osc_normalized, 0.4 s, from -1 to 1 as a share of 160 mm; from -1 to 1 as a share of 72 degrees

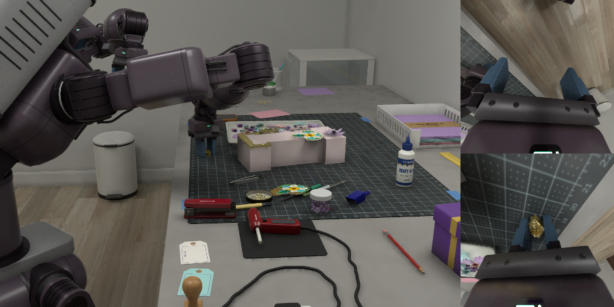R 629 -212 12, 0 0 -100, -95 32 0, 24. L 493 -29 221, -19 0 -98, 0 100 0, 94. Camera -478 -1298 514, 71 63 -31, 66 -75 -1

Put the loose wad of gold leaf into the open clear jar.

[0.007, -0.011, 0.119, 0.002, 0.000, 0.000, 0.52, 0.000, 0.000, 0.000, 0.000, 0.000, 0.000, -1.00]
